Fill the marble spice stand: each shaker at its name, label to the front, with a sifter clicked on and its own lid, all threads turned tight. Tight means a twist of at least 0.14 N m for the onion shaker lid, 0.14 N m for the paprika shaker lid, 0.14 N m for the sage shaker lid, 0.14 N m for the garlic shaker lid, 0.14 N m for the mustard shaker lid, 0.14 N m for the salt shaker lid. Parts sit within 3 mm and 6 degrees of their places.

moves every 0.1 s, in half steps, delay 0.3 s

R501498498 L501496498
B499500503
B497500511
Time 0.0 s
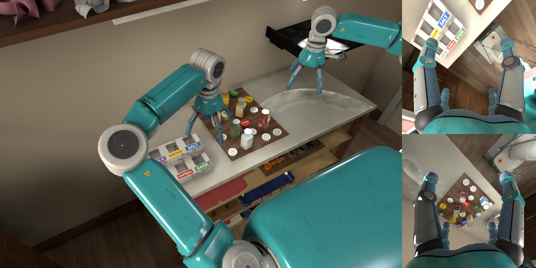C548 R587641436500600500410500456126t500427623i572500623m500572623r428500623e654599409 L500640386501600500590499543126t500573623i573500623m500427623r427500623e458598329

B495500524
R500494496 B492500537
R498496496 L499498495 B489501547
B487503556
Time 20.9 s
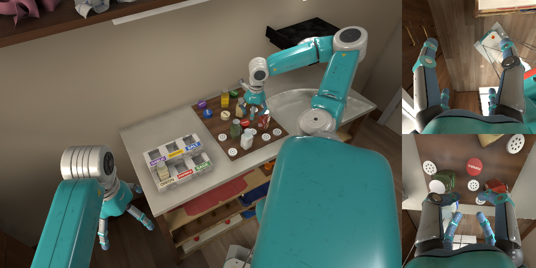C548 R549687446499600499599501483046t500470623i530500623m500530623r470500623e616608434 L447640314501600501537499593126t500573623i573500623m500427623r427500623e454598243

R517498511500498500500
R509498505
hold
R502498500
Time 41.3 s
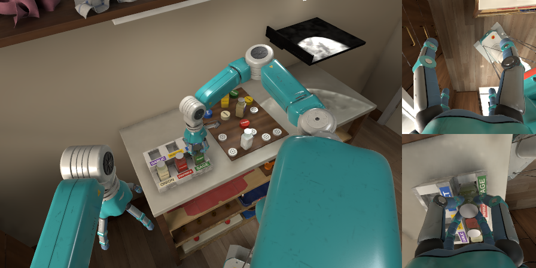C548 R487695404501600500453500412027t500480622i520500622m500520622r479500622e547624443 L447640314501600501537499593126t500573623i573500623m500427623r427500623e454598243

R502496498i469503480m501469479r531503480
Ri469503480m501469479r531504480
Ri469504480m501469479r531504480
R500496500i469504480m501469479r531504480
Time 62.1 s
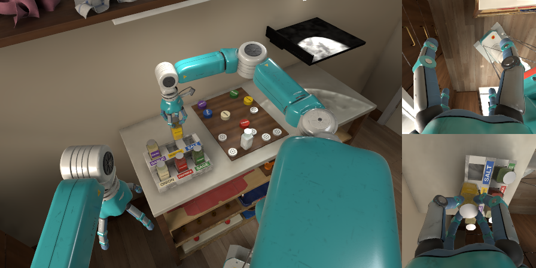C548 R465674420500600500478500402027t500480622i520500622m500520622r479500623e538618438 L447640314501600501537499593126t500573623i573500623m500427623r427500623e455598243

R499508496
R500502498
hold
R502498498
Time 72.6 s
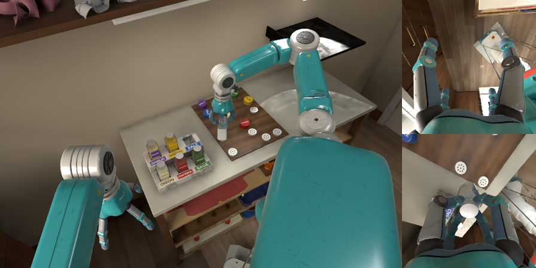C548 R510678425500600500508500400027t500480622i520500622m500521622r479500622e579615447 L447640314500600501537499593126t500573623i573500623m500427623r427500623e455598243

R422502497502566500500
R442516497502546500500
R468520499502524502500e471508492
R490516499e490500497
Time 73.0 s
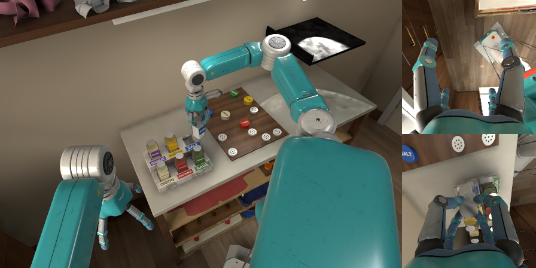C548 R487674424500600499443499418027t500480622i520500622m500521622r479500622e557617445 L447640314500600501537499593126t500573623i573500623m500427623r427500623e455598243

R500506498
R502502498
hold
R502498500
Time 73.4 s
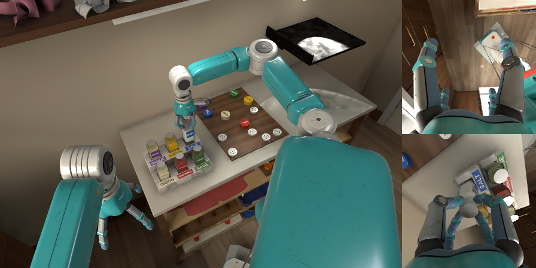C548 R478678423500600500426500432027t500480622i520500622m500521622r479500622e548619443 L447640314500600501537499593126t500573623i573500623m500427623r427500623e455598243

hold
hold
hold
R500498500500502500500
R500500502500504500500
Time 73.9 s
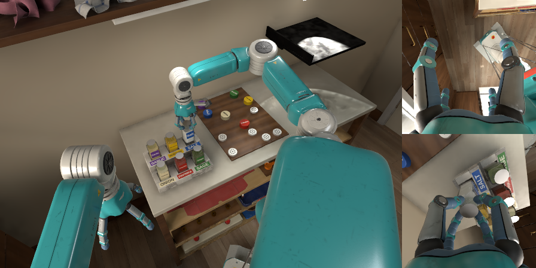C548 R478679423500600500427500432027t500480622i520500622m500521622r479500622e548619443 L447640314501600501537499593126t500573623i573500623m500427623r427500623e454598243

R500502502
R502504502
R502506500
R502508498
R502508498
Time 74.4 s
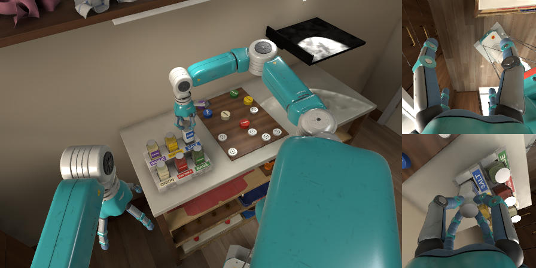C548 R478680424500600500425500433027t500480622i520500622m500521622r479500622e548620443 L447640314501600501537499593126t500573623i573500623m500427623r427500623e454598243

R502506498
R502506498
R502508500
R502506500
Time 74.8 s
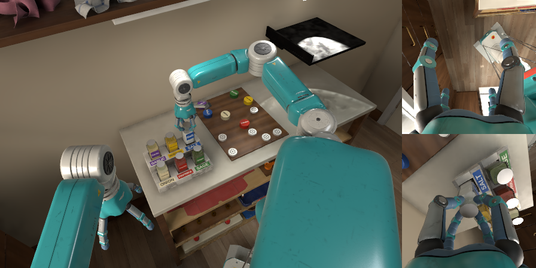C548 R478682424500600500425500433027t500480622i520500622m500521622r479500622e548621443 L447640314501600501537499593126t500573623i573500623m500427623r427500623e454598243

R502506500
R500506498
R500506498
R502506500
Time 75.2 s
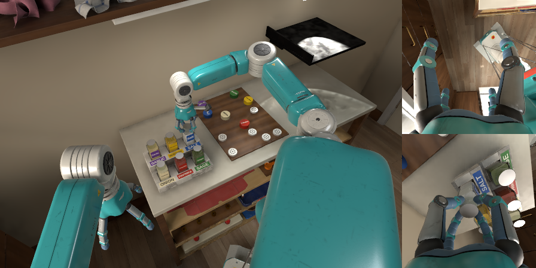C548 R478684424500600500425500433027t500480622i520500622m500521622r479500622e548622443 L447640314501600501537499593126t500573623i573500623m500427623r427500623e455598243

R502508500
R502506500
R502496500i468499479m499468479r531499480
hold
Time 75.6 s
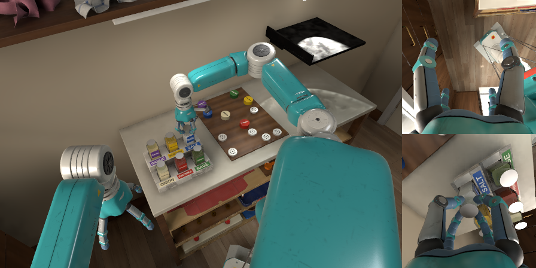C548 R478687424500600500425500433027t500480622i520500622m500521622r479500622e548623443 L447640314501600501537499593126t500573623i573500623m500427623r427500623e455598243

hold
hold
hold
hold
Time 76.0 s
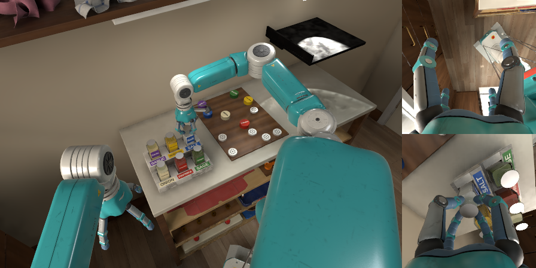C548 R478687424500600500425500433027t500480622i520500622m500521622r479500622e548623443 L447640314501600501537499593126t500573623i573500623m500427623r427500623e455598243

Rt500522488i470499481m499470481r530499482
Rt500511495i484500493m499484493r516500493
Rt500499500i500500501m500500501r500500501
Rt500498500i501500500m500501500r499500500
Rt500497500i502500500m500502500r497500500
Ri502500499m500502499r498500499
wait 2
R500498498
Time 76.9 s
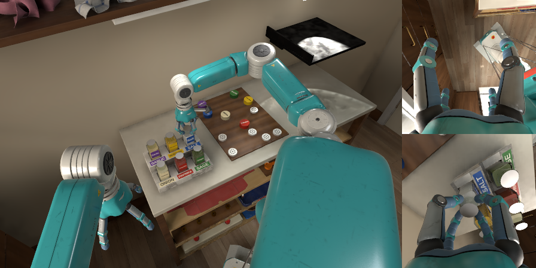C548 R478687424500600500425500433032t500477623i523500623m500523623r477500623e548623443 L447640314501600501537499593126t500573623i573500623m500427623r427500623e454598243

R500488498t500495500i505500500m500505500r496500500
R502470498t500497500i502500500m500502500r498500500
R510452501500496500500t500493501i508500501m500507501r493500501
R524444503500490500500
R546452507498476500500t500495500
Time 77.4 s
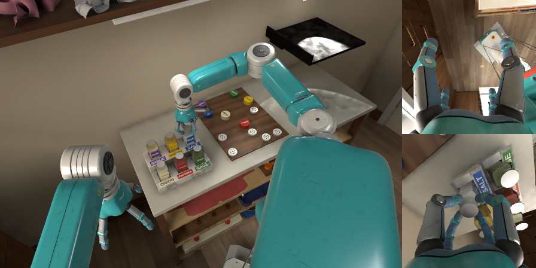C548 R478686424500600500425500433036t500476623i524500623m500525622r475500622e548623443 L447640314501600501537499593126t500573623i573500623m500427623r427500623e454598243

R569474512498462500500r497500500
R592498518500448500500i501500500
R612518521500436500500
R622532522500428500500
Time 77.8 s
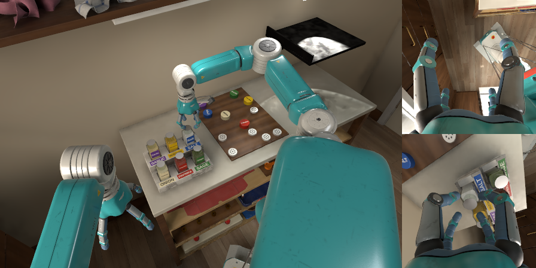C548 R484676425500600500434500424049t500469623i531500623m500531623r469500623e557618446 L447640314501600501537499593126t500573623i573500623m500427623r427500623e454598243

R624540524498424500500
R622544524498422498500
R622546524500422498500
R622548522500424500500
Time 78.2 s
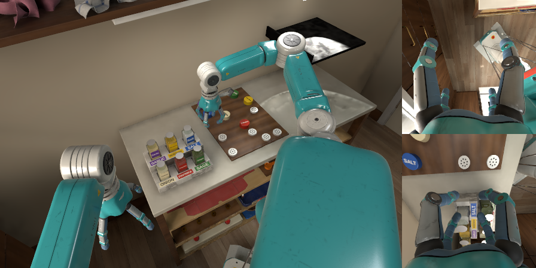C548 R505680429499600500470500405051t500468623i532500623m500532623r468500623e575616448 L447640314501600501537499593126t500573623i573500623m500427623r427500623e454598243

R622548522500424500500
R622546522500422500500
R622546524500422500500e576470451
R618544523498426500500
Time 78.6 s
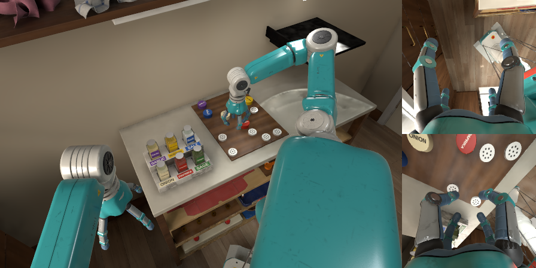C548 R531690435500600500526500404051t500468623i532500623m500532623r468500623e599612443 L447640314501600501537499593126t500573623i573500623m500427623r427500623e454598243

R612542523498428500500
R600538521500442498500
R581530516502462500500
R557520510500480500500
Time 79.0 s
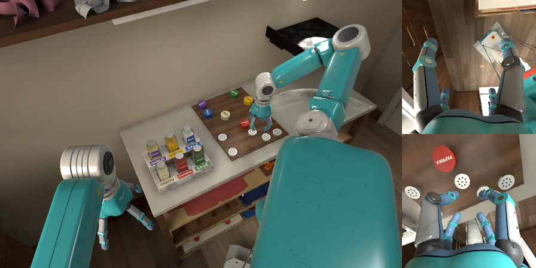C548 R560702441500600499578500437051t500468623i532500623m500532623r468500623e618604430 L447640314501600501537499593126t500573623i573500623m500427623r427500623e454598243

R535510507500492500500
R518504505
R508502501
hold
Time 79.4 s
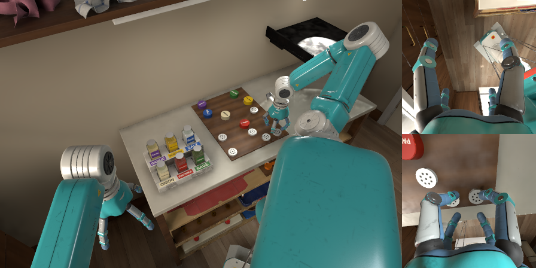C548 R574708444500600500591500458051t500468623i532500623m500532623r468500623e621601427 L447640314501600501537499593126t500573623i573500623m500427623r427500623e454598243

hold
hold
hold
hold
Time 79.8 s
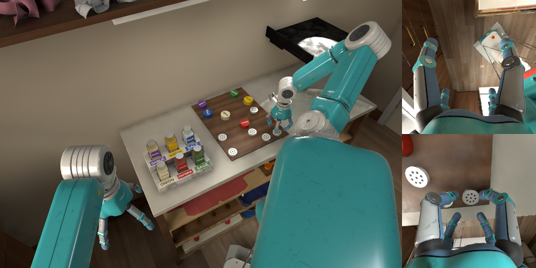C548 R577709444500600500591500458051t500468623i532500623m500532623r468500623e621600426 L447640314501600501537499593126t500573623i573500623m500427623r427500623e454598243

R504510501
R508524503
R508530503
R506528501
R502520500
R502512500
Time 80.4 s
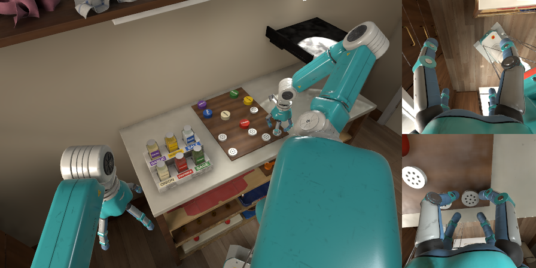C548 R578713445500600500591500459051t500468623i532500623m500532623r468500623e619602429 L447640314500600501537499593126t500573623i573500623m500427623r427500623e454598243

R502504500
hold
R500498500
hold
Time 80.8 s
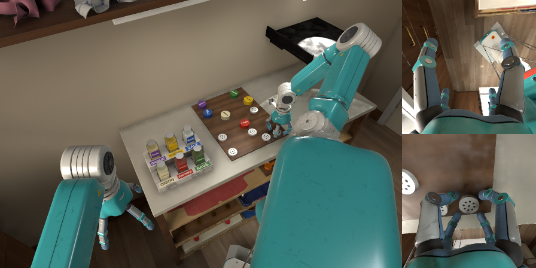C548 R578717445500600500591500458051t500468623i532500623m500532623r468500623e618603431 L447640314501600501537499593126t500573623i573500623m500427623r427500623e454598243

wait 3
R500500498
R500504498
R502504498
R502504500
R502498500
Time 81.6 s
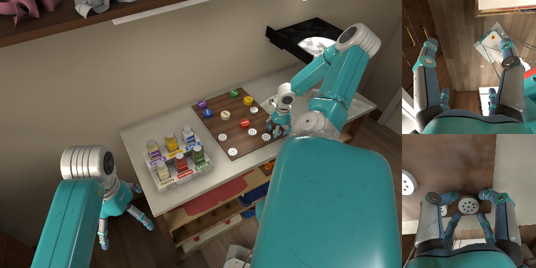C548 R578717445500600500591500458051t500468623i532500623m500532623r468500623e617604431 L447640314501600501537499593126t500573623i573500623m500427623r427500623e454598243

hold
hold
hold
hold
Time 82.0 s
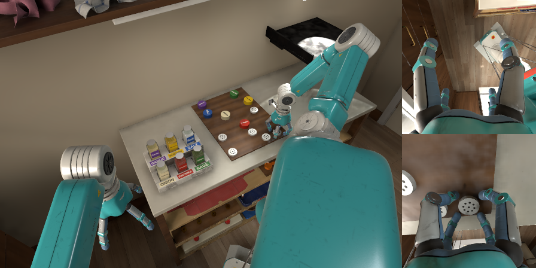C548 R578718445500600500591500458051t500468623i532500623m500532623r468500623e617604431 L447640314501600501537499593126t500573623i573500623m500427623r427500623e454598243

R500498500
Rt500505500i495500500m500495500r505500500
hold
Ri495500500m500495500
Rt500505500i495500500m500495500r505500500
Rt500505500i495500500m500495500r504500500
Ri495500500m500495500r504500500
Rt500505500i495500500m500494500r505500500
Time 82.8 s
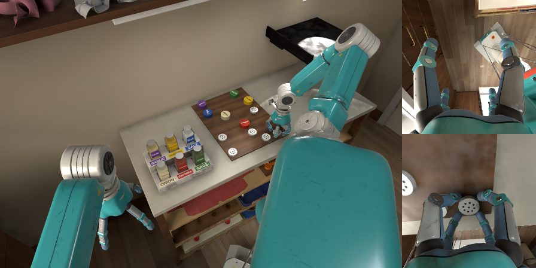C548 R578718445500600500591500458042t500472623i528500623m500528623r472500623e617604431 L447640314501600501537499593126t500573623i573500623m500427623r427500623e454598243

Rt500501500i499500500m500498500r501500500
Rt500505498i492500497m500491497r507500498
Rt500510495i485500493m500485493r514500494
Rt500513494i481500491m500480490r519500491
Rm500481491
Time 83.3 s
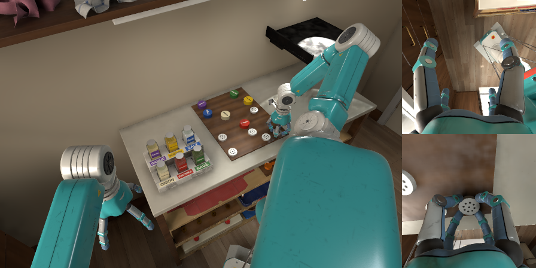C548 R578717445500600500591500458035t500476624i524500624m500525624r475500624e617604431 L447640314501600501537499593126t500573623i573500623m500427623r427500623e454598243

hold
Rm500482492
hold
hold
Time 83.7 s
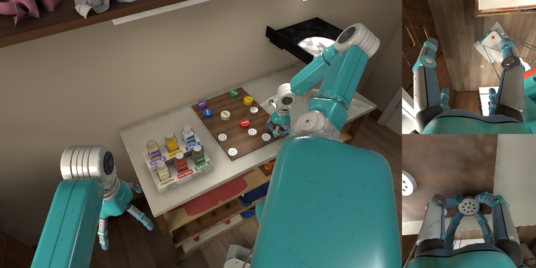C548 R578718445500600500591500458033t500477623i523500623m500523623r477500623e617604431 L447640314501600501537499593126t500573623i573500623m500427623r427500623e454598243

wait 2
R498482498
R491464495500498500500
R468450485500486500500
R439446475500472500500
R412450467500448500500
R395458458500426500500
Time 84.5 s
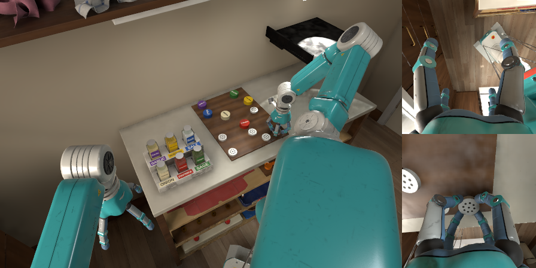C548 R577714444500600500591500459033t500477623i523500623m500523623r477500623e619602429 L447640314501600501537499593126t500573623i573500623m500427623r427500623e454598243

R386462453500414500500
R384464453500412500500
R384466451500412500500
R384466451498412500500
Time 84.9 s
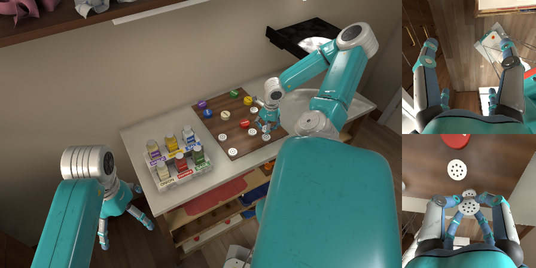C548 R559704437500600500600500494033t500477623i523500623m500523623r477500623e616604432 L447640314500600501537499593126t500573623i573500623m500427623r427500623e454598243

R384466451498412500500
R384468449500412500500e384534533
R387470447500414500500e376526520
R387468447500414500500
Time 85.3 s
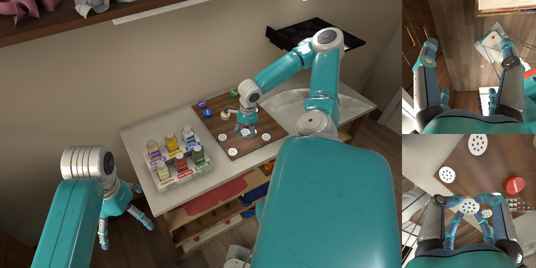C548 R534697427500600500582500557033t500477623i523500623m500523623r477500623e599613444 L447640314500600501537499593126t500573623i573500623m500427623r427500623e454598243

R385470447500412502500
R385470447500412502500
R385472445500412500500
R385474443500412500500e379512460
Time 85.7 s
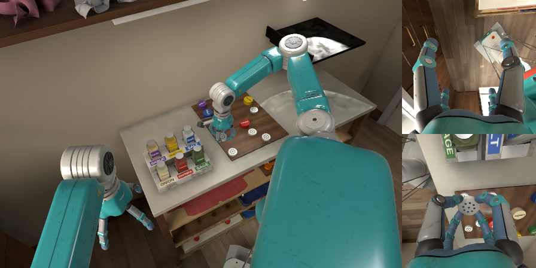C548 R509690415501600500531500595033t500477623i523500623m500523623r477500623e572620448 L447640314500600501537499593126t500573623i573500623m500427623r427500623e454598243

R387478443500412500500e388504451
R389482443500412500500
R397488446500420500500
R406492450500434502500
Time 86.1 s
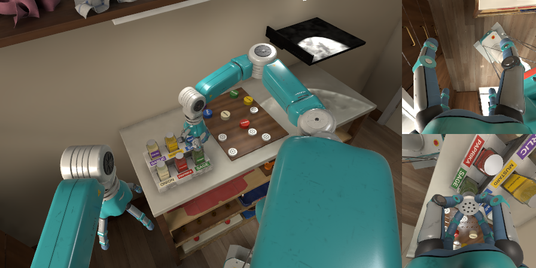C548 R481684402500600500459500591033t500477623i523500623m500523623r477500623e539624440 L447640314500600501537499593126t500573623i573500623m500427623r427500623e454598243

R423502460500454502500i483499492r517499492
R442512469500474502500
R464516481
R483514491500496502500
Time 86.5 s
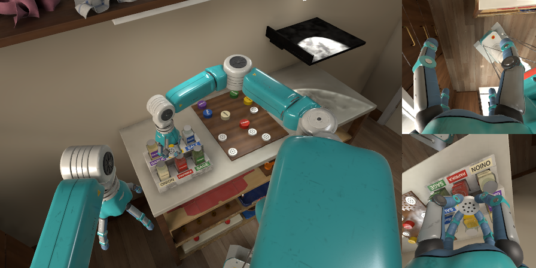C548 R462683392500600500421500561033t500477623i523500623m500523623r477500623e524625429 L447640314501600501537499593126t500573623i573500623m500427623r427500623e454598243

R496508497
R500502500i483499493r517499493
R502500498
hold
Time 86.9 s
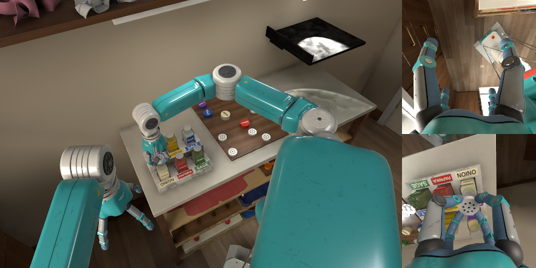C548 R453686387500600500414500550033t500477623i523500623m500523623r477500622e517628422 L447640314501600501537499593126t500573623i573500623m500427623r427500623e454598243

R502498500
hold
hold
Rt500513494i483499492r517499492
